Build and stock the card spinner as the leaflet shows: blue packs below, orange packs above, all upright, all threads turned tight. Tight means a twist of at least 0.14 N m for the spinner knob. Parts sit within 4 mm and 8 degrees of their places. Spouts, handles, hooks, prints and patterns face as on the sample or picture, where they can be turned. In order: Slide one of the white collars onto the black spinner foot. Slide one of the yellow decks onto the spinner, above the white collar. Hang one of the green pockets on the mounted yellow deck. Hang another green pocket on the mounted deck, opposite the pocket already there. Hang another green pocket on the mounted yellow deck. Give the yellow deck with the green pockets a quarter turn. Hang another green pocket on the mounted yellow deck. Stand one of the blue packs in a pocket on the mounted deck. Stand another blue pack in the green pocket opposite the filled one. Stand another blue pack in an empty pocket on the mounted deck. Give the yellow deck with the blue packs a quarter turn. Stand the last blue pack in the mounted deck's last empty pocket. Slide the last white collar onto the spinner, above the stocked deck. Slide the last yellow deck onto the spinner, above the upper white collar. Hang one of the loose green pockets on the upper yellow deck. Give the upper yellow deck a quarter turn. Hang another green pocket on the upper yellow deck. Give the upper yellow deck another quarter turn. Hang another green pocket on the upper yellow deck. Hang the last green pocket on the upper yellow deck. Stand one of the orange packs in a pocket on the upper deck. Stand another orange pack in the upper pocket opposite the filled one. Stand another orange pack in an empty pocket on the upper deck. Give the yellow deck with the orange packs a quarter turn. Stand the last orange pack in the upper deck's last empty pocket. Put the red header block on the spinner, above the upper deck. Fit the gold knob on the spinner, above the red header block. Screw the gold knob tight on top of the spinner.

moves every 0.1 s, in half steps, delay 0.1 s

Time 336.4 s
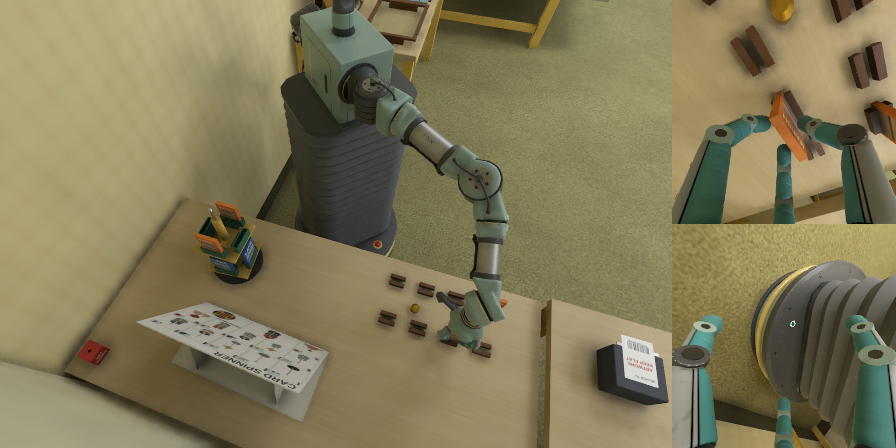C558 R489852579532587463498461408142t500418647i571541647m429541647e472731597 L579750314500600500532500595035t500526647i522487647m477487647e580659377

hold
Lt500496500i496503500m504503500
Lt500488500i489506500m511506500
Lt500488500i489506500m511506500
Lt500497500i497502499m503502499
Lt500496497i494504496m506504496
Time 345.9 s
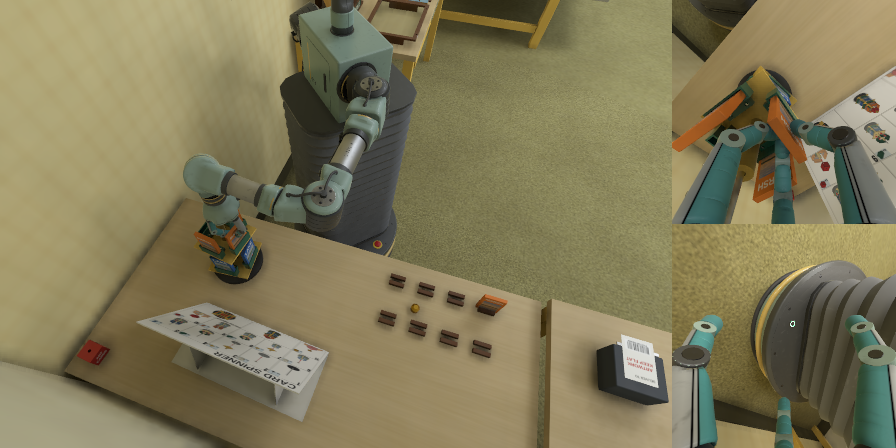C558 R489852579532587463498461408142t500418647i571541647m429541647e473731596 L423709374504600495583494444008t500516646i508493644m492493644e489658361

L483496483500562500500
L481496481500564500500
L477498484500566500500
L476498486500566500500
L472496488499568502500
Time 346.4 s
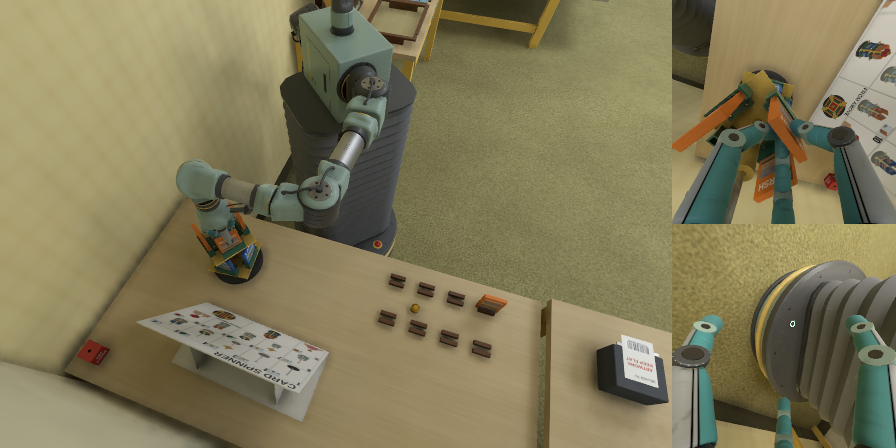C558 R489852579532587463498461408142t500418647i571541647m429541647e473731596 L418709369502600495547495412008t500516646i508493644m492493644e486655362

L472496492500566500500i498503498m501503498
L473498495500564500500
L475498499500562500500
L477496500499558502500
L479496504499552502500
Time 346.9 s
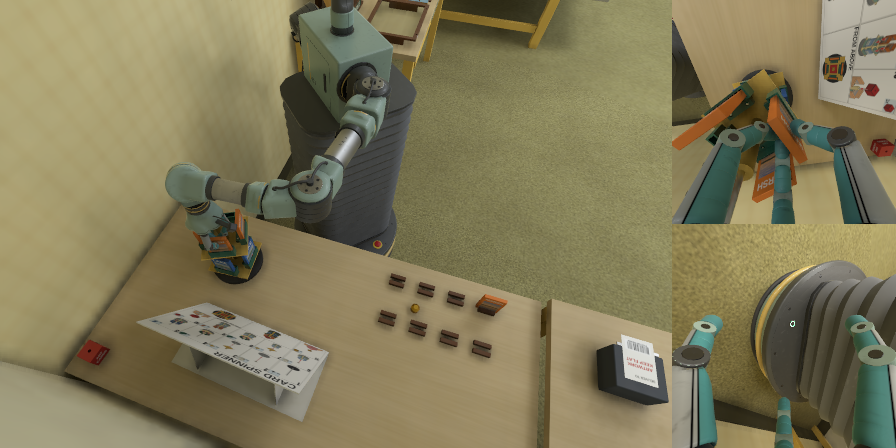C558 R489852579532587463498461408142t500418647i571541647m429541647e473731596 L411709368499600495497495400008t500516646i508493644m492493644e482653364

L481496505500544500500
L485498505500538500500
L492498502500524500500
hold
L502496501
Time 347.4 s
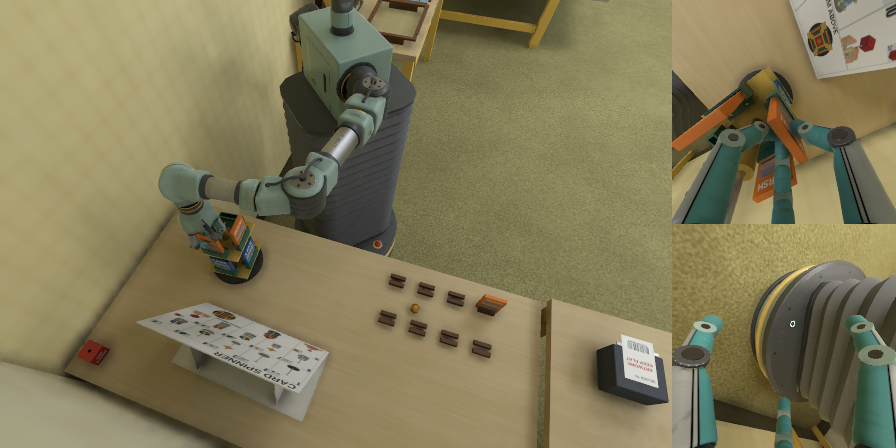C558 R489852579532587463498461408142t500418647i571541647m429541647e473731596 L407709368497600495468495405008t500516646i508493644m492493644e479652365

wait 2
Lt500497499i499502500m501502500
Lt500499500i499500500m501500500
Lt500502500i501499500m499499500
Lt500503500i503499500m497499500
Lt500504500i504498500m496498500
Lt500505500i507497501m493497501
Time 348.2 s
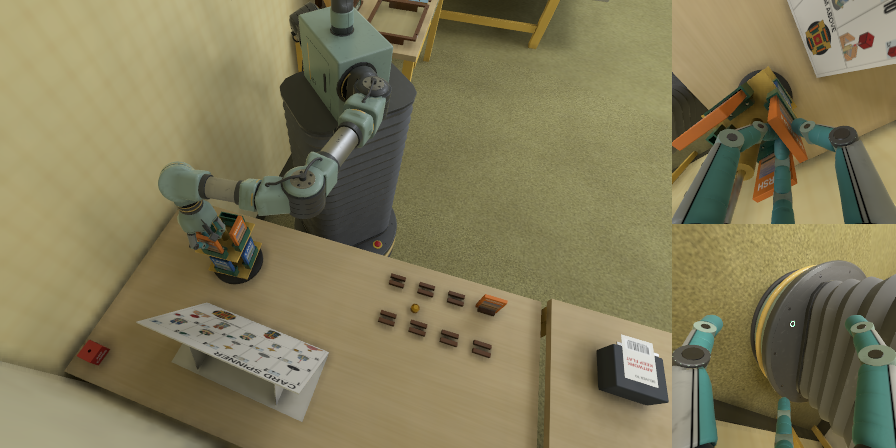C558 R489852579532587462498461408142t500418647i571541647m429541647e473731596 L407709368497600495467495406014t500520647i510491644m490492644e479652365

Li508497502m492497502
Li508498502m493498502
Lt500501500m495498502
Li504499501m497499501
L502496501m498499501
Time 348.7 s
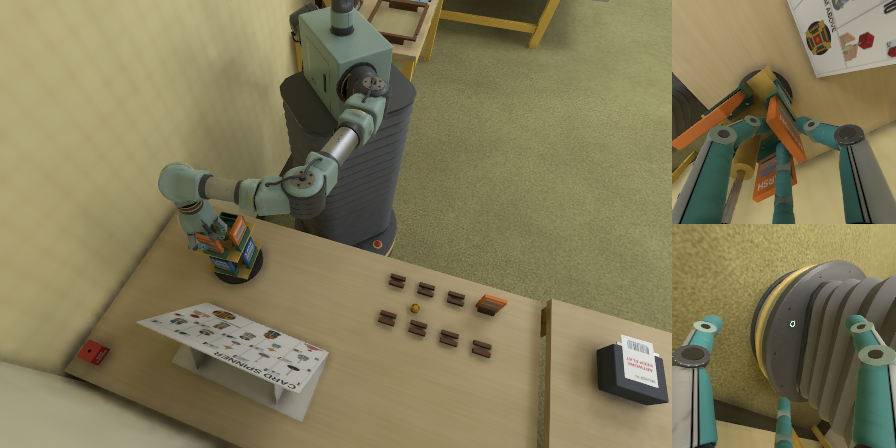C558 R489852579532587463498461408142t500418647i571541647m429541647e473731596 L407709368497600495468495406030t500524647i520488646m481488647e479652365

hold
Lm499500500
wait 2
L502476501t500502500i502499500m498499500
L503454502
L505430499500498500500m498499500
L513426494500492500500
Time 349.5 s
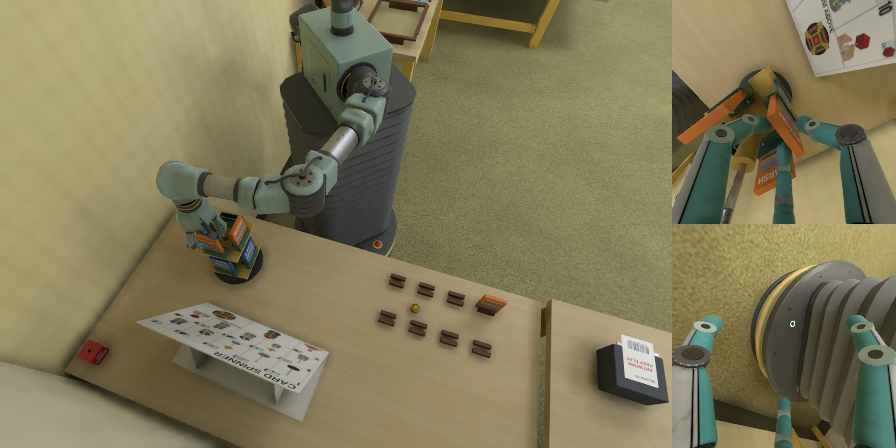C558 R489852579532587463498461408142t500418647i571541647m429541647e473731596 L407704368497600495468495406034t500525647i522487646m478487647e479648365

L536442468502470501500
L563468442503446502500
L588494420503428502500
L596508413503422502500
L604522416503424502500
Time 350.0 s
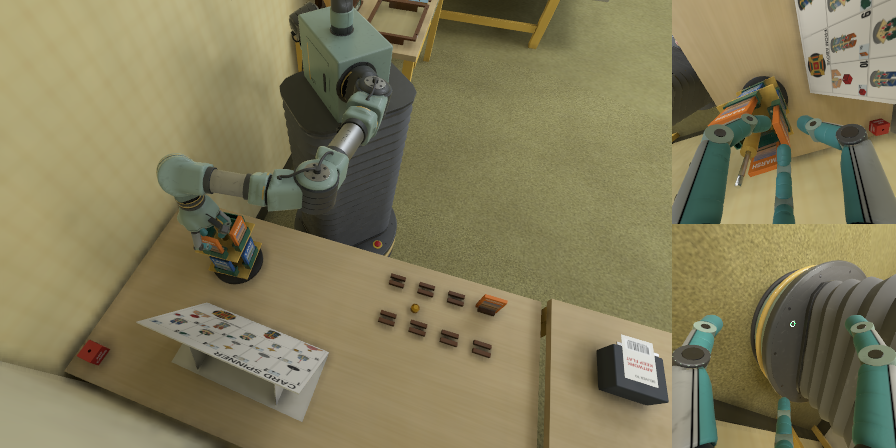C558 R489852579532587462498461408142t500418647i571541647m429541647e473731596 L419695358497600496502496400035t500526647i522487646m478487647e492646360

L611534424503428502500
L619544434502436501500
L624550441502444501500
L627556448502450501500
L628560453502456501500
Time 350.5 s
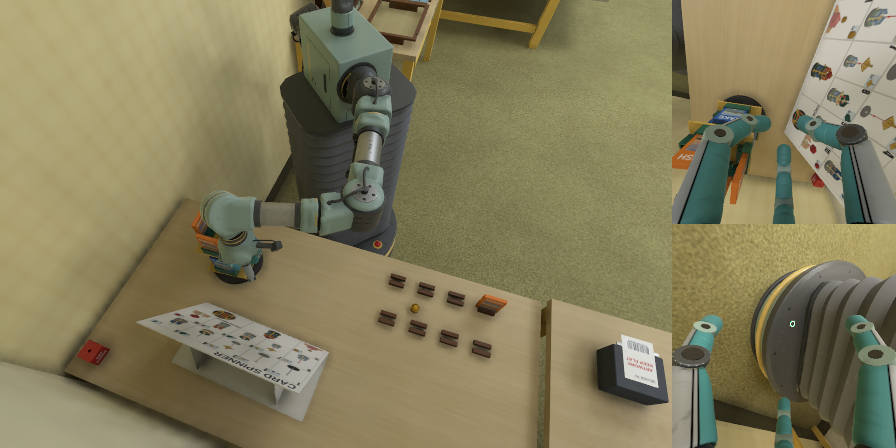C558 R489852579532587463498461408142t500418647i571541647m429541647e473731596 L442703342498600497548498413035t500526647i522487646m478487647e512652355

L630564459500460500500
L630566462500464500500
L632566467502466501500
L632566470502468501500
L634562471502464501500
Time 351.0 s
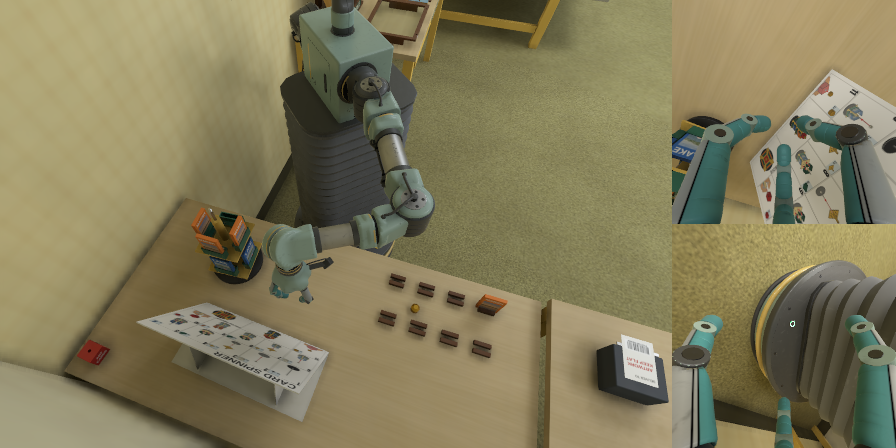C558 R489852579532587463498461408142t500418647i571541647m429541647e473731596 L475720331498600497576500434035t500526647i522487646m478487647e544658358

L637558475500460500500
L638550476502454501500
L641544479502450501500e585488537
L641534482502444501500e581488539
L641526487502438501500e578492542
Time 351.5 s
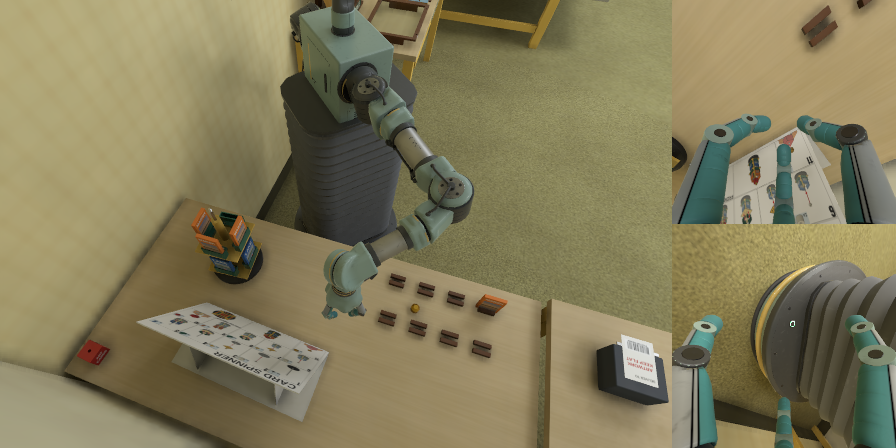C558 R489852579532587463498461408142t500418647i571541647m429541647e472731597 L506733325498600498593501464035t500526647i522487646m478487647e565655366

L639514490502432501500
L639508495503428499500
L637500498503424499500
L636494502503424499500e562492551
L636490507500424500500e562494556
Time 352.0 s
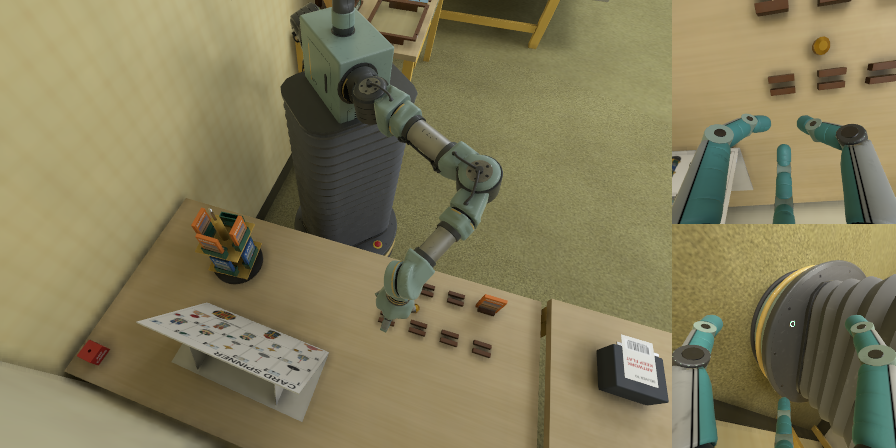C558 R489852579532587463498461408142t500418647i571541647m429541647e472731597 L538737323499600499598501520035t500526647i522487646m478487647e580652377

L637490512500428500500e558494556
L640490516501430498500e553496555
L642490520503436499500
L643492525503440499500
L642496532500446500500
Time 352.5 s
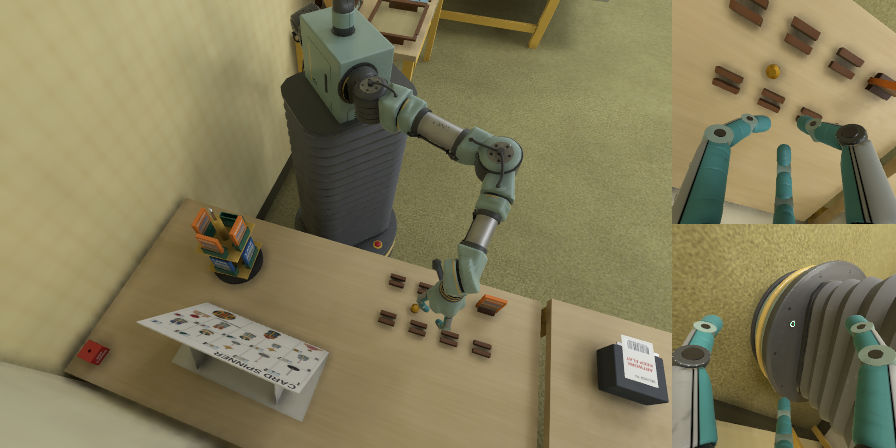C558 R489852579532587463498461408142t500418647i571541647m429541647e472731596 L571735326499600500573501569035t500526647i522487646m478487647e592652390

L639496537500452500500e540506554
L632496537500458500500
L618496536501464498500
L603496531501468498500
L585496525501474498500
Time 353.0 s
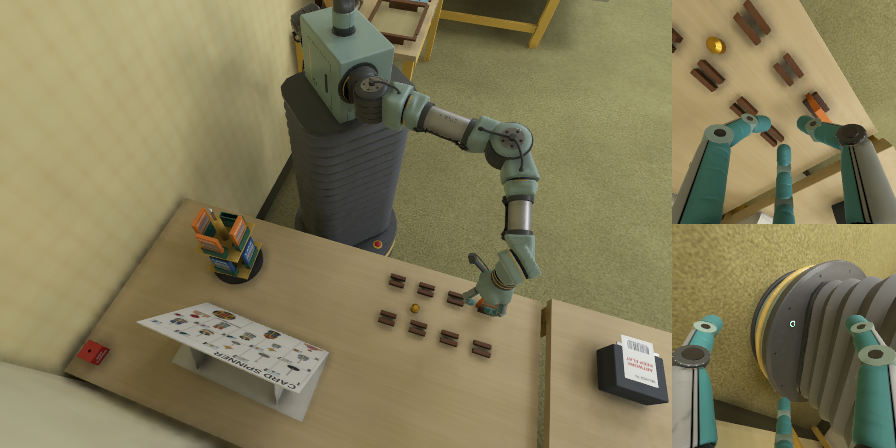C558 R489852579532587463498461408142t500418647i571541647m429541647e472731597 L601735334499600500544500590035t500526647i522487646m478487647e600652400

L565498520501480498500
L539508512499488497500
L517516506
L502514501
L497504501500500500500
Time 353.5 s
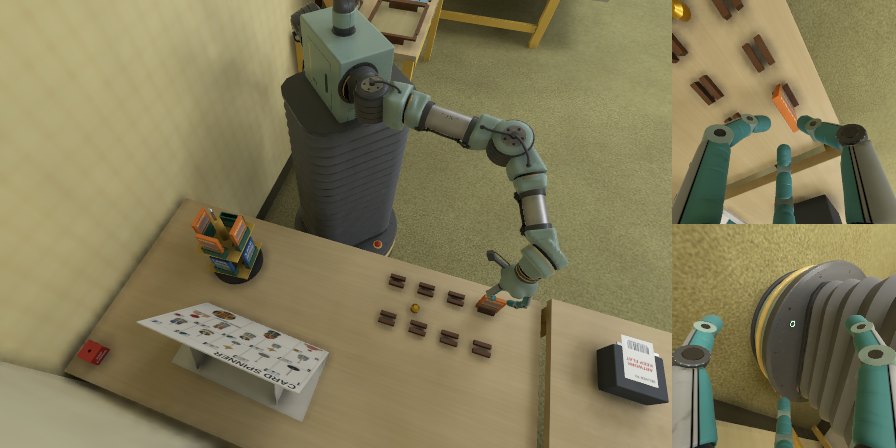C558 R489852579532587463498461408142t500418647i571541647m429541647e472731597 L613737337500600500533500595035t500526647i522487646m478487647e601654402

hold
hold
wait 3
L496496502
hold
L496496502
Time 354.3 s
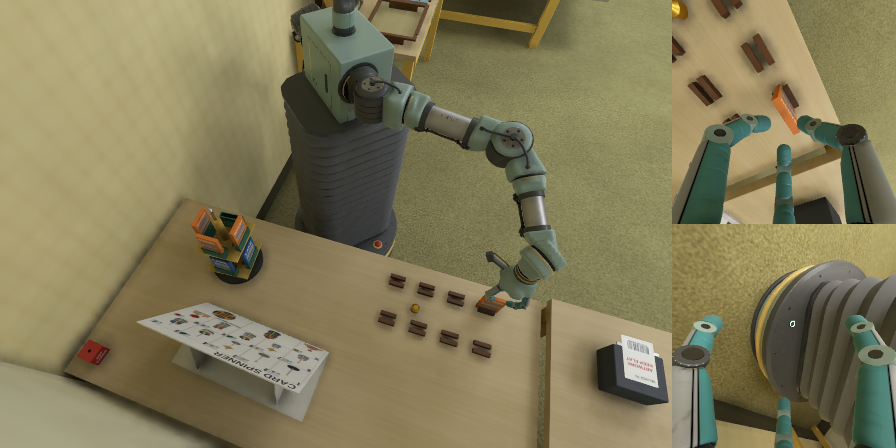C558 R489852579532587463498461408142t500418647i571541647m429541647e472731597 L612737337500600500533500595035t500526647i522487646m478487647e601654402

hold
hold
L496514500
L494532499500498500500e498532496
L494548499e495540492
L497550501e496542495
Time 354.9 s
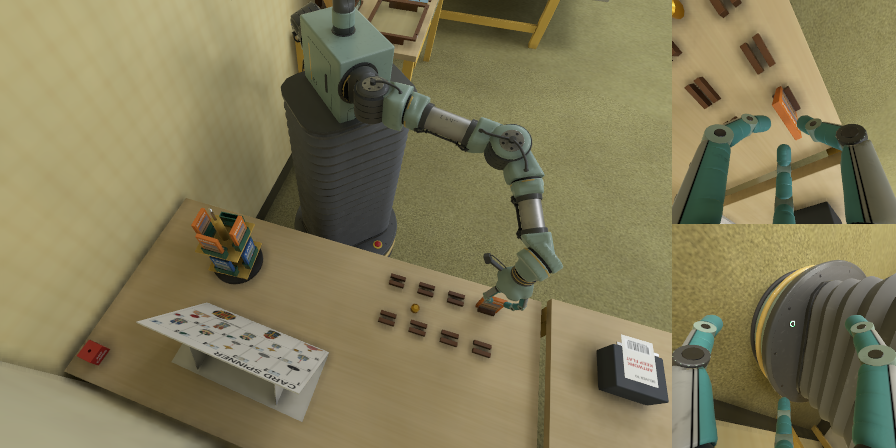C558 R489852579532587463498461408142t500418647i571541647m429541647e472731597 L612743337500600500532500595035t500526647i522487646m478487647e600659401

L499544502e495532497
L497532501e495526492
L497516501
L497504501
hold
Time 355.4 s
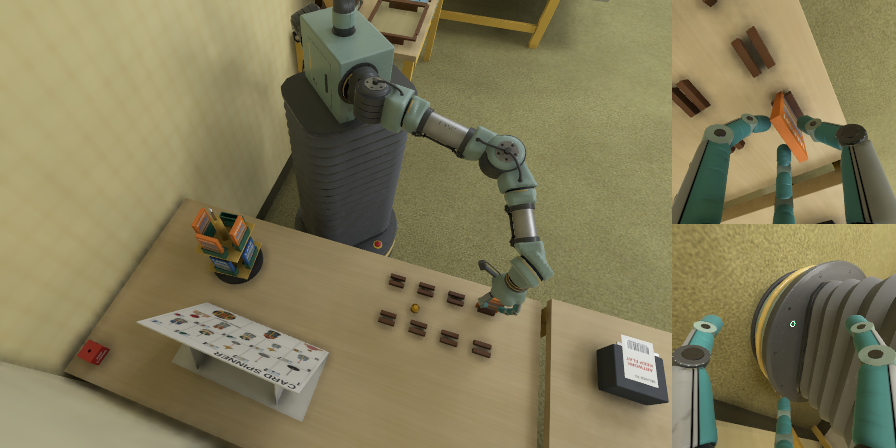C558 R489852579532587463498461408142t500418647i571541647m429541647e472731597 L612750337500600500532500595035t500526647i522487646m478487647e599663400

hold
Lt500495500i497502500m504502500
Lt500487500i490506500m510506500
Lt500487500m510506500
Lt500494500i490506500m509506500
Lt500500499i500500499m505503499
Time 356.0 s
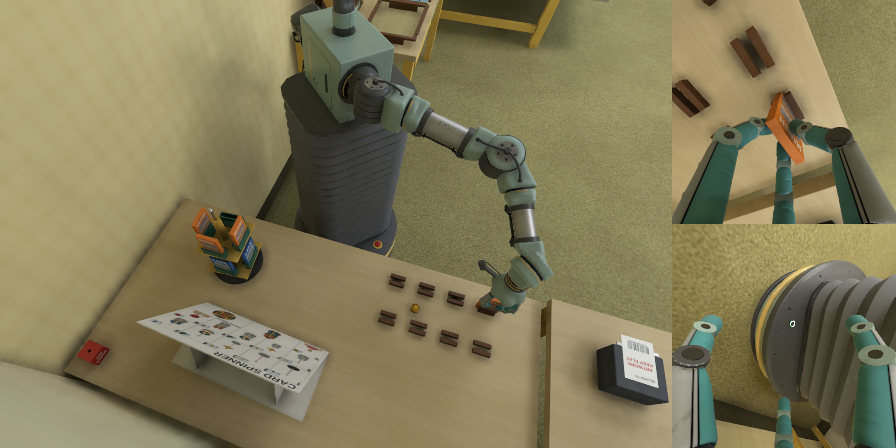C558 R489852579532587463498461408142t500418647i571541647m429541647e472731597 L612750337500600500532500595016t500515648i514491647m486491648e599664400

Lt500495498i498502498m503503498
Lt500490496i495504496m505504496
Lt500489496i493505497m506505496
Li494506497
Lt500492496m504507496
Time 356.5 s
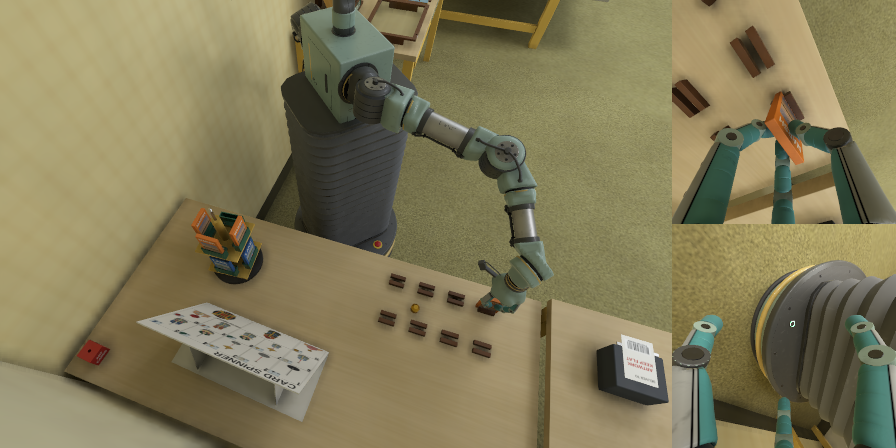C558 R489852579532587463498461408142t500418647i571541647m429541647e472731597 L612750337500600500532500595011t500514647i511491646m489491646e599664400

Li497507497
hold
hold
L499476502i498506498m502506498
L497456501498502499500
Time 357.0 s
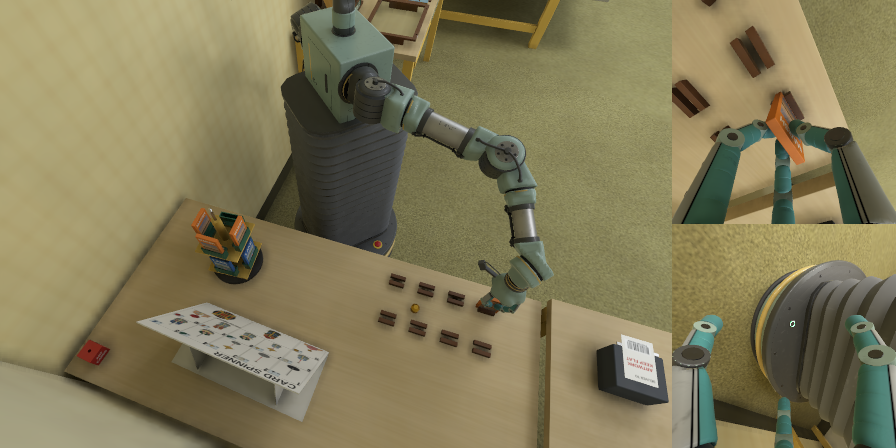C558 R489852579532587463498461408142t500418647i571541647m429541647e472731597 L612749337500600500532500595011t500515647i511492645m490492645e599663400

L485436505498510499500
L467434508500522500500t500491496m501507498
L437446516500546500500
L408466522501568498500i495504497m505505497
L389480526501582498500e504466512
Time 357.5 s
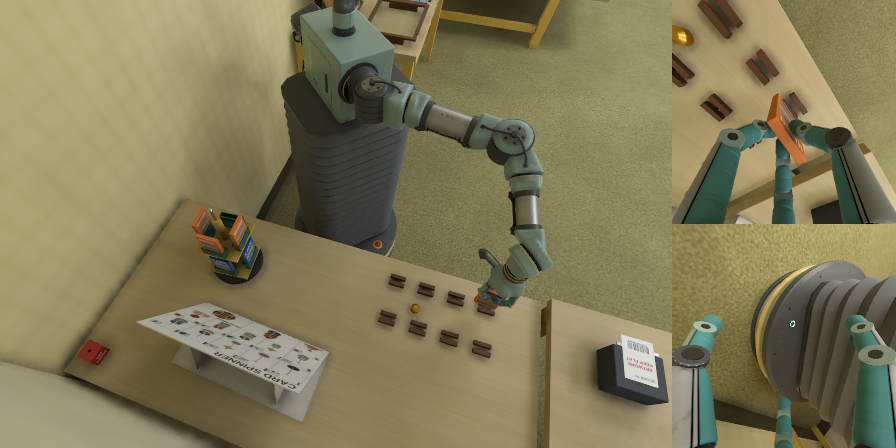C558 R489852579532587463498461408142t500418647i571541647m429541647e472731597 L602737339501600500555500584011t500515647i510492645m490493645e602652404

L385488529501586498500e501476505
L383490528501586498500
L383494528501586498500
L381492527501586498500i498505498
L380492526502584497500
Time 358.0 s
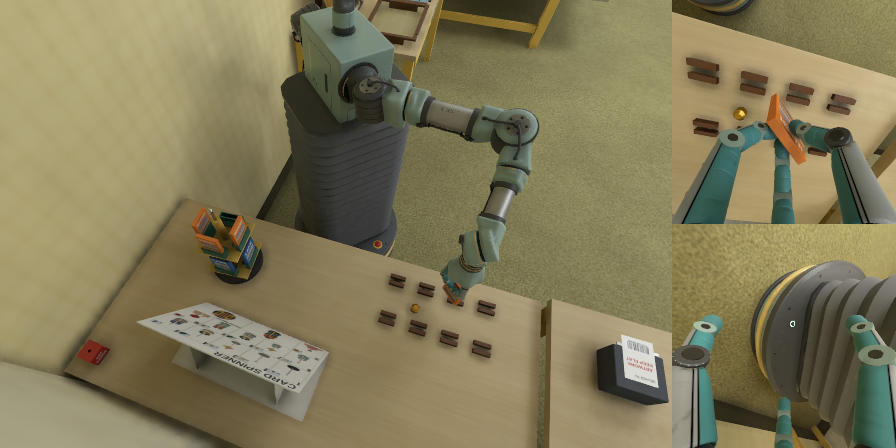C558 R489852579532587463498461408142t500418647i571541647m429541647e472731597 L578736344502600499593498536009t500515647i509492645m491492645e601647404

L377490526504582498500e472482457
L372488526504582498500e465490449
L371486525503580499500i497505497e462494447
L371484525503578499500e454496440
L368482526504574498500e447500433
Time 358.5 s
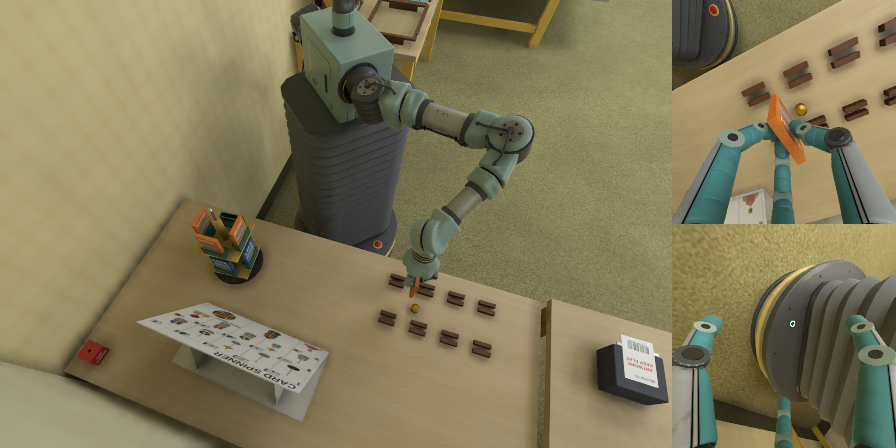C558 R489852579532587463498461408142t500418647i571541647m429541647e472731597 L550734350504600499596496472009t500515647i509492644m491492645e594643394

L365478524504572498500
L362476524504570498500
L360474523503568499500
L362472524503566499500
L362468527503566499500
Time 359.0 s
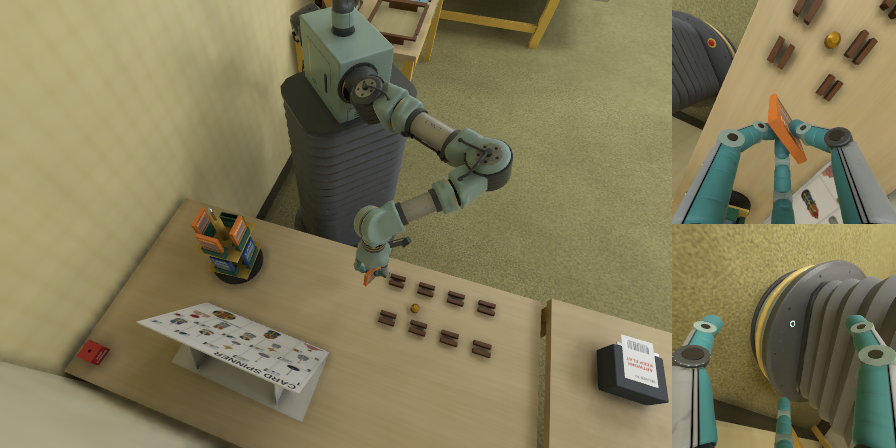C558 R489852579532587463498461408142t500418647i571541647m429541647e472731597 L515729356506600499561496421009t500515647i509492644m491492645e575646374

L368464533505570499500
L374460539505574499500
L382458546505576499500
L387456549504578498500
L393452555505580499500
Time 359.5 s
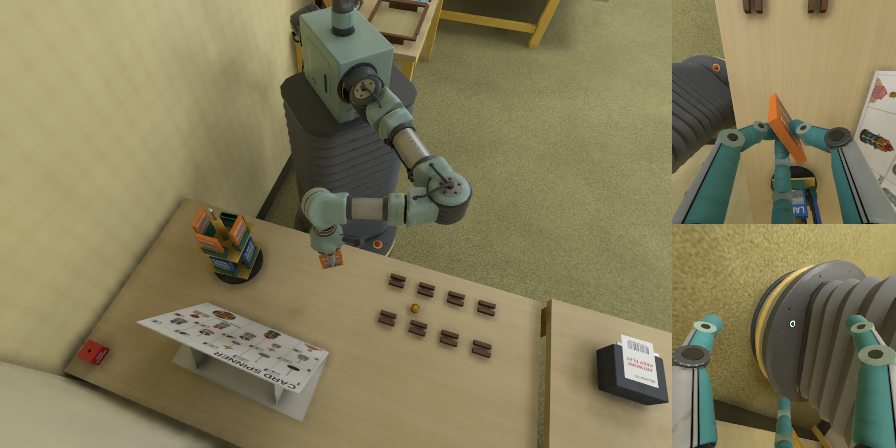C558 R489852579532587463498461408142t500418647i571541647m429541647e472731597 L486720364507600499507499400009t500515647i509492644m491492645e552658361

L398450558507582497500e375530467
L403448561507584497500
L407448561507584497500
L413448564507584497500
L416448566508586498500
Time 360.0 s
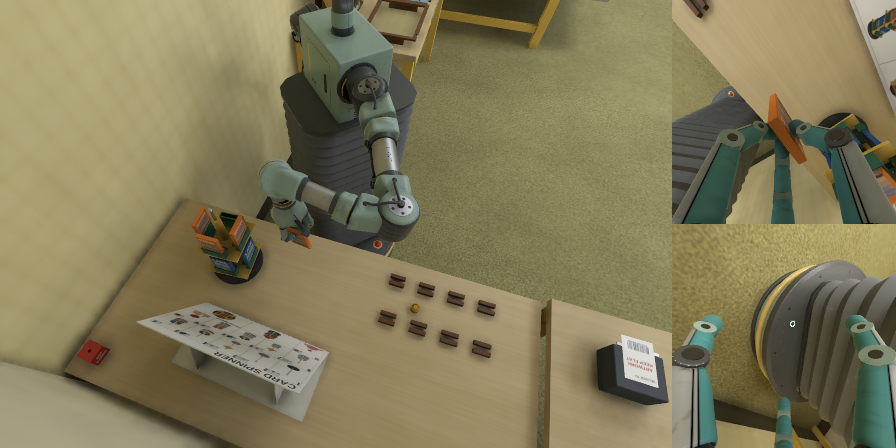C558 R489852579532587463498461408142t500418647i571541647m429541647e472731597 L464709378509600500444505417009t500515647i509492644m491492645e523661355

L419446568508586498500
L421446569508586498500
L422448568508588498500
L424450564510590499500
L426452558511590497500
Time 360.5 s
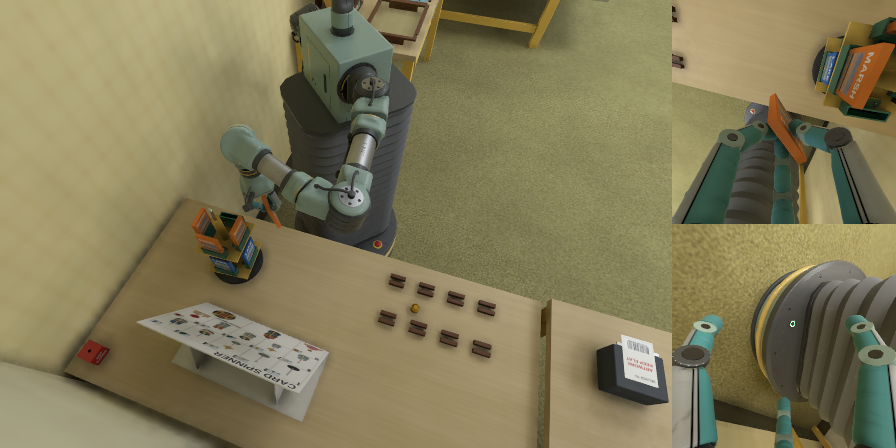C558 R489852579532587463498461408142t500418647i571541647m429541647e473731597 L445698393511599499404510473009t500515647i509492644m491492645e497653358

L428454555511590497500
L429458548511592497500
L433464542510594499500
L438468533512594500500
L442474523513594498500
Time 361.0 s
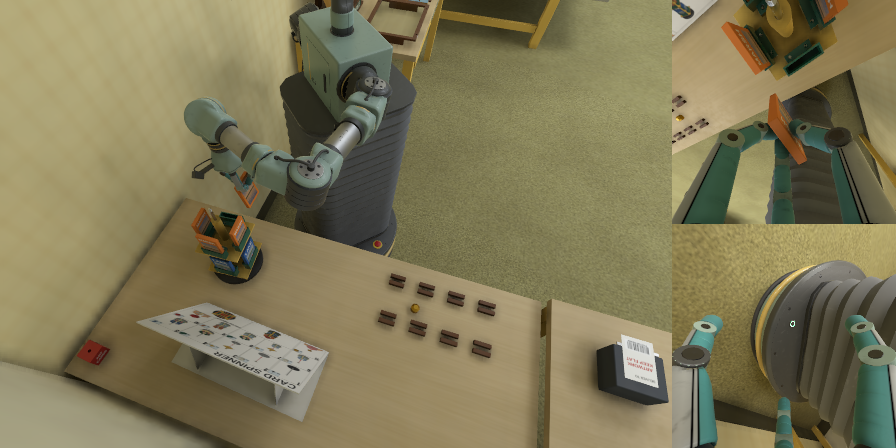C558 R489852579532587462498461408142t500418647i571541647m429541647e473731597 L428689404513599499411512545009t500515647i509492644m491492645e479641366

L447482510513594498500
L453492497513594498500
L463502480513594498500e478486517
L470510468514594497500
L474518458513594498500
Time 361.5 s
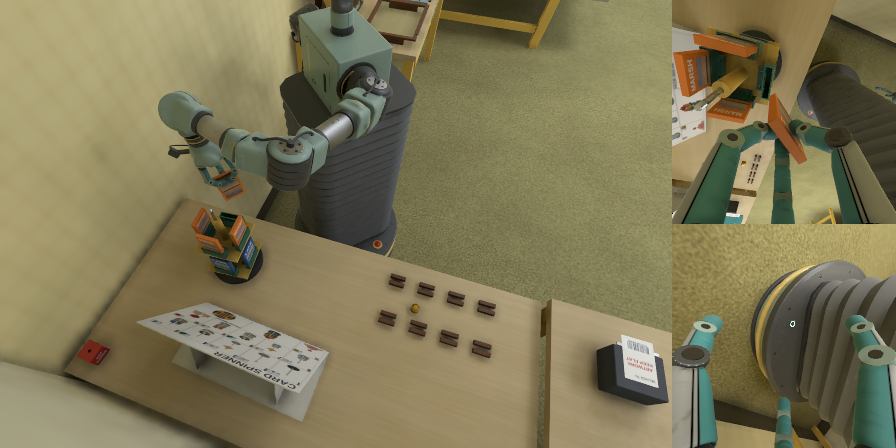C558 R489852579532587462498461408142t500418647i571541647m429541647e473731597 L418688402515599499466506594009t500515647i509492644m491492645e472636372

L476524455513590498500
L479530462513580498500
L484534469510564499500
L491536483507540500500
L498530492
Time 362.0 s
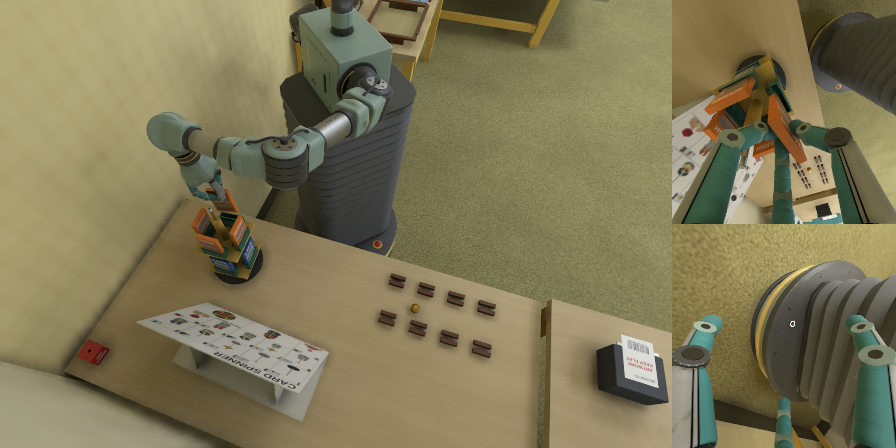C558 R489852579532587462498461408142t500418647i571541647m429541647e473731597 L413695395516599499520497598009t500515647i509492644m491492645e470636373

L504518498
hold
hold
L502498501
hold
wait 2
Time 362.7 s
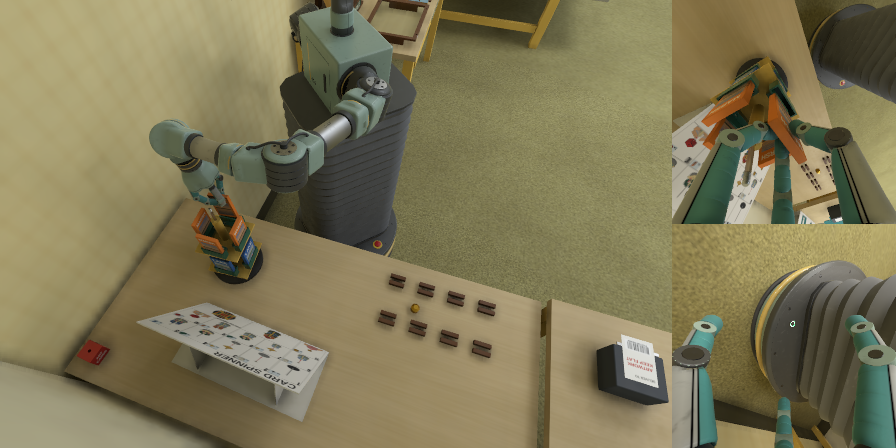C558 R489852579532587462498461408142t500418647i571541647m429541647e473731597 L413698394516599500524497597009t500515647i509492644m491492645e470638372

L505498499
hold
hold
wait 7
L502498501501500498500
L501502503502502497500
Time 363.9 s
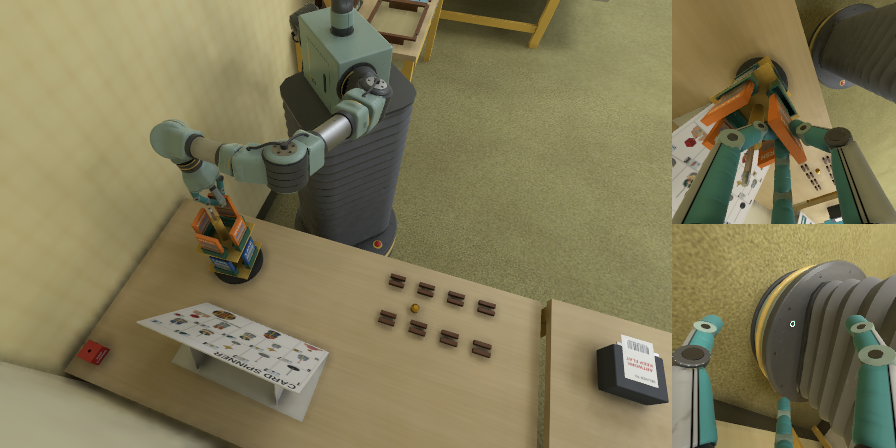C558 R489852579532587462498461408142t500418647i571541647m429541647e473731597 L413698394516599500524496597009t500515647i509492644m491492645e470638372

L498504503504502493500
L498506503505500491500
L498506503504500493500
L500508504
L501510503
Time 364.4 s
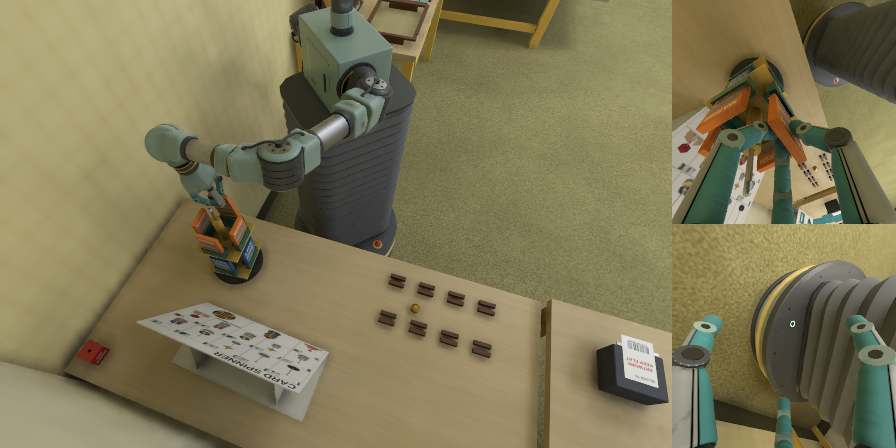C558 R489852579532587462498461408142t500418647i571541647m429541647e473731597 L412700395521598502524492597009t500515647i509492644m491492645e468639374

L503510499
L503508499
L501506498
L500506500500498500500
L500506500
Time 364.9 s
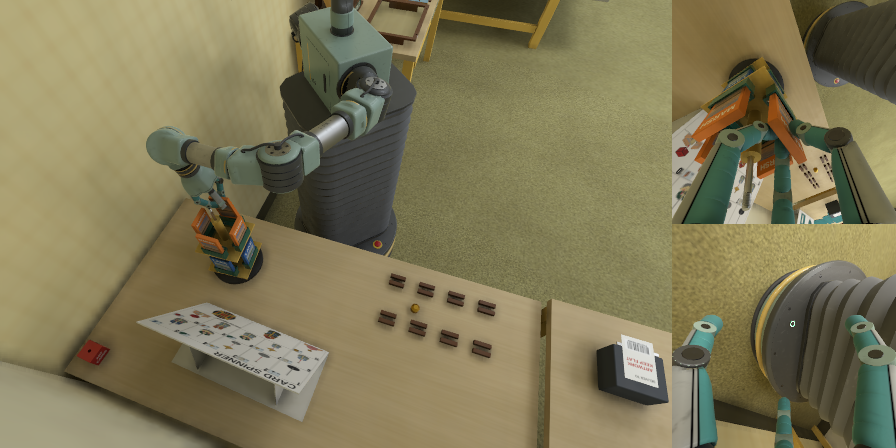C558 R489852579532587462498461408142t500418647i571541647m429541647e473731597 L412703395521598503524492597009t500515647i509492644m491492645e467640374

L503506499502496501500
L505506499501498505500
L508508498502498508500
L510510499502500508500
L510510499503500507500
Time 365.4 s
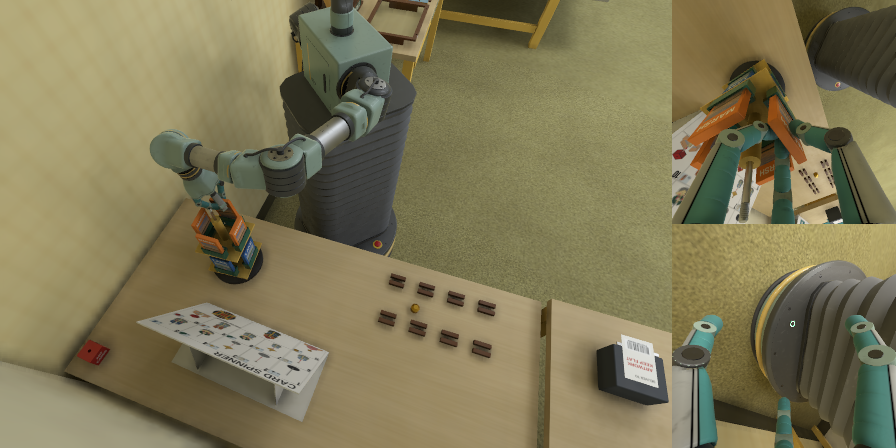C558 R489852579532587462498461408142t500418647i571541647m429541647e473731597 L412705395518598504523492597009t500515647i509492644m491492645e469642372

L510510499502502508500
L509508501502502508500
L508508498502502508500
L508510498502502508500
L508510498502502508500
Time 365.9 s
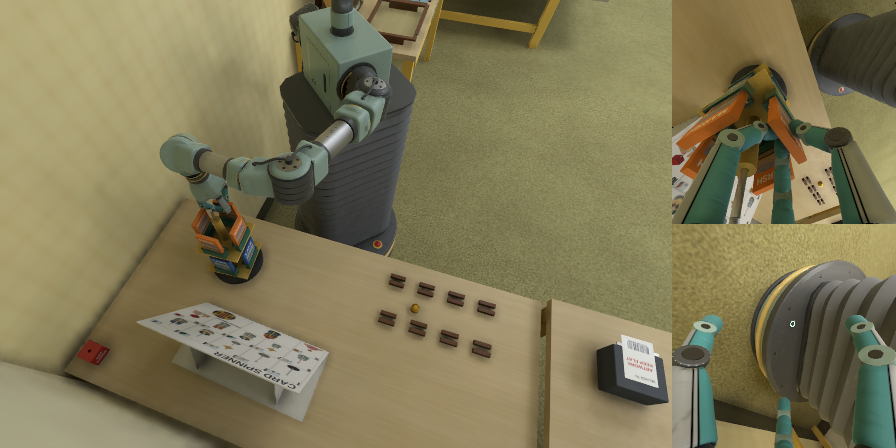C558 R489852579532587462498461408142t500418647i571541647m429541647e473731597 L414708394512599505525492597009t500515647i509492644m491492645e474646368

L508510498502502508500
L507508500502500508500
hold
L502498501500500500500
hold
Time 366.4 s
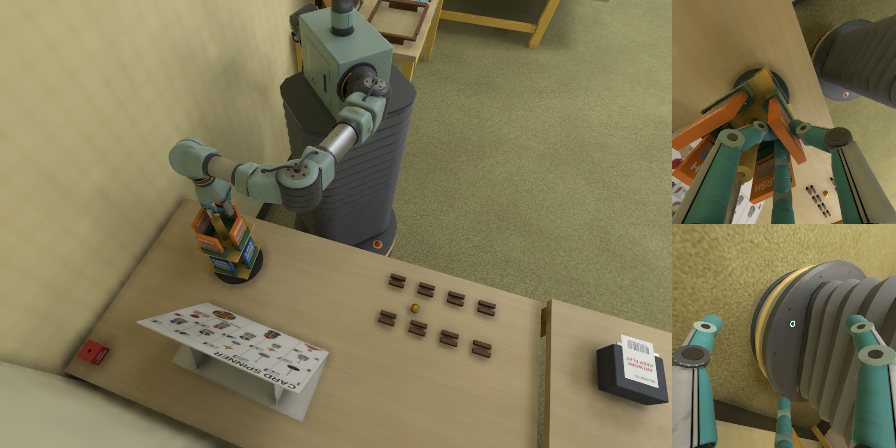C558 R489852579532587462498461408142t500418647i571541647m429541647e473731597 L415709394507600507525492596009t500515647i508492644m492492645e477648366

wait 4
Li498504499m503505498
Lt500496498i499502499m501502499
Lt500501500i500500499m499500500
Lt500502500i502499500m498499500
Lt500503500i503499500m497499500
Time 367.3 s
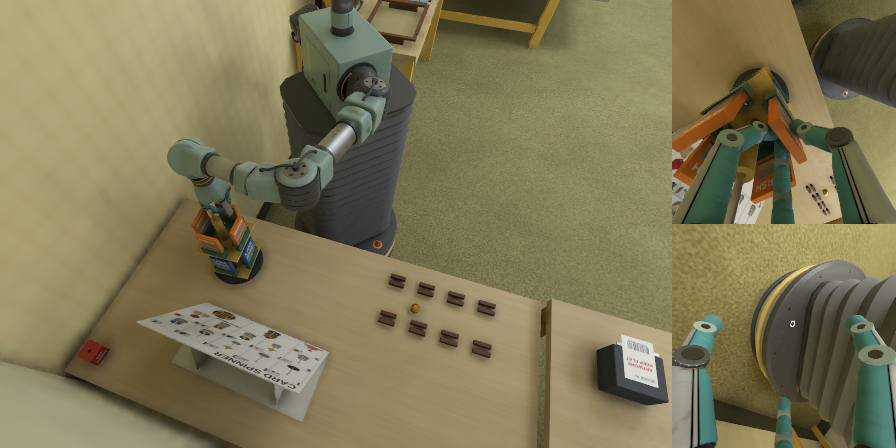C558 R489852579532587462498461408142t500418647i571541647m429541647e473731597 L414709394508599506526492596011t500517647i509492643m491491645e476647367

Lt500503499i504498500m496498500
Lt500508500i508496502m492497501
Lt500506499i508497502m492497501
Lt500504500m493498502
Li504500502
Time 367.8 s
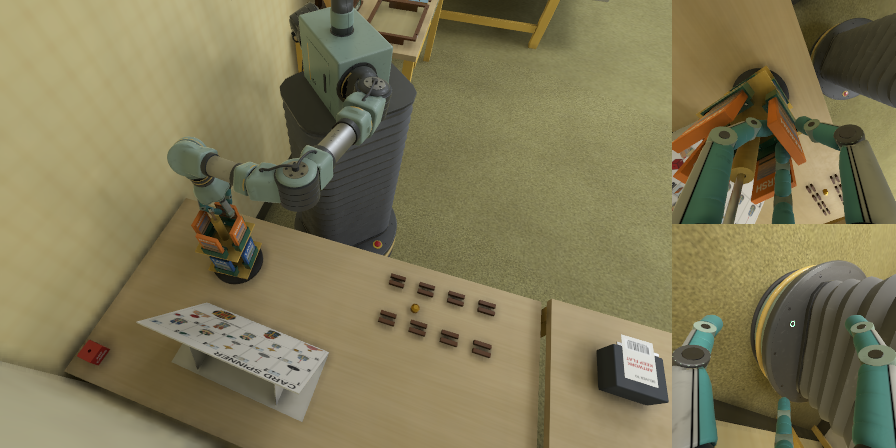C558 R489852579532587462498461408142t500418647i571541647m429541647e473731597 L414709394508599506526492596028t500524647i517488645m482488646e476648367

Li503500501
Li502500501m498500500
Lm499500500
L502496501
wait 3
L503476499t500504500i505498500m495498500
L503456499500498500500t500513500i512493500m488493500
L506434506498494499500t500520500i518489500m482490500
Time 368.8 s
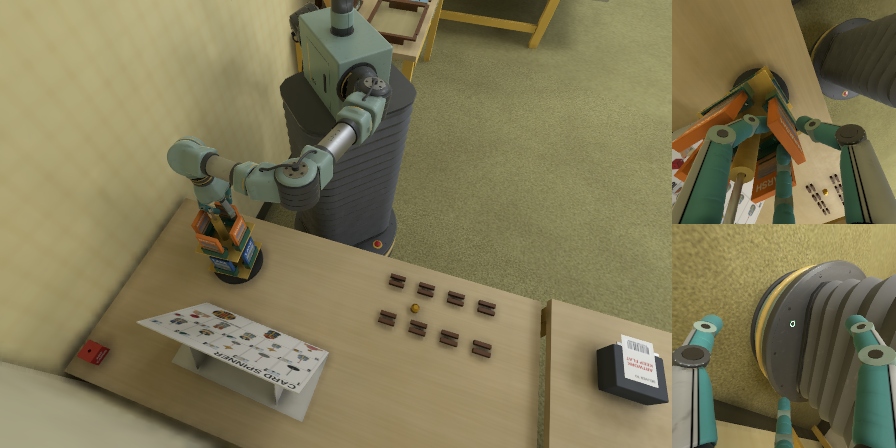C558 R489852579532587463498461408142t500418647i571541647m429541647e473731597 L414707394508600506526492596036t500527647i523487647m477487647e476645367

L511432516498484499500t500517500i515491500m485491500
L526444539495460497500
L542462562493434496500
L551476578490416497500
L557484581490410497500
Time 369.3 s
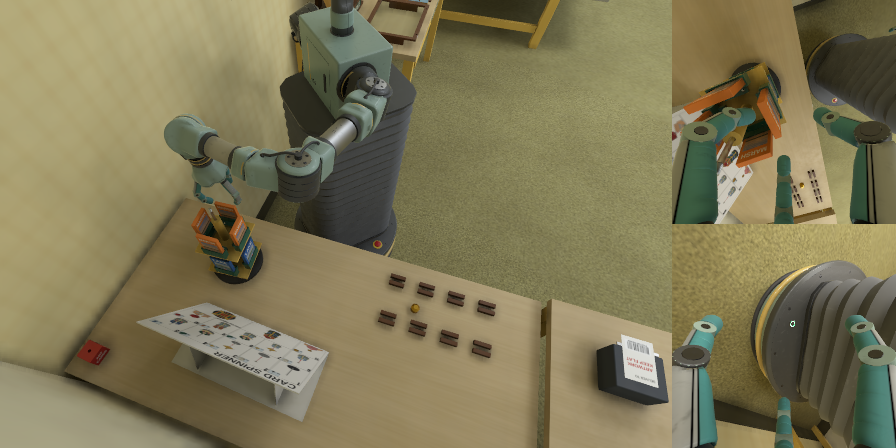C558 R489852579532587462498461408142t500418647i571541647m429541647e473731597 L419695402508600505497495600075t500546647i539477647m461477647e477640367

L556490573490408497500
L555492563490408497500
L556494543490406497500e500526496
L557494525492406498500
L561498504492404498500
